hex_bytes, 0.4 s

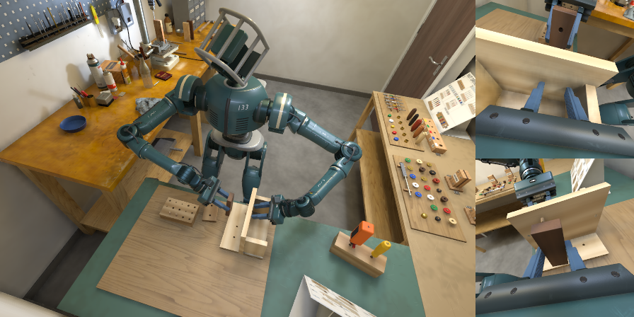R 4 836 509, 80 54 -25, -31 2 -95, 39. L 122 865 492, -80 57 20, 24 0 97, 40. Base. Camera 978, 4 74 67, 100 -5 0

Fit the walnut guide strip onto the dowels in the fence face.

83E79E99D8B886A762BC4800800800800800800A2A800800800
